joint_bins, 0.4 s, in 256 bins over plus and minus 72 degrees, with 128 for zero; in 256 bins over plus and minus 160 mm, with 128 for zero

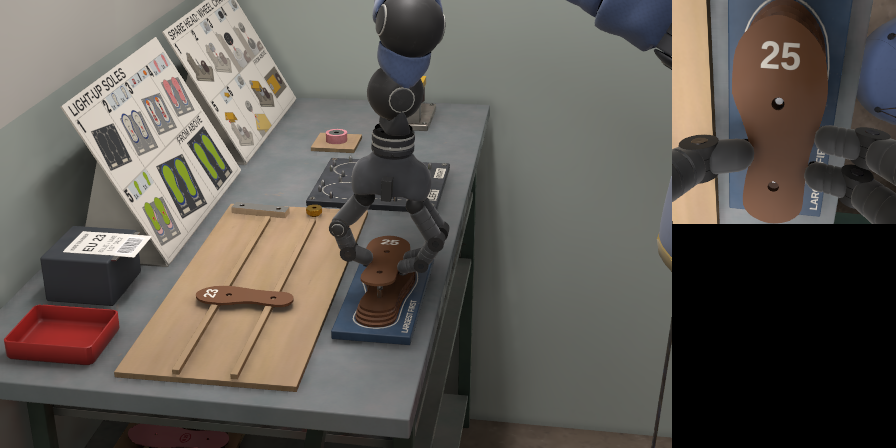R joints 120 35 -117 131 -69 10 22, 586 -143 70, 5 -2 -100, -94 34 -5, 40, tips 0 -33 159, 15 31 160, -15 27 160. Torso joints 597. Camera 870 1295 789, -13 -90 -41, -99 16 -3

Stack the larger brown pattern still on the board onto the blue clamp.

127 128 128 128 128 127 128 43 128 128 128 128 128 128 128 128 128 128
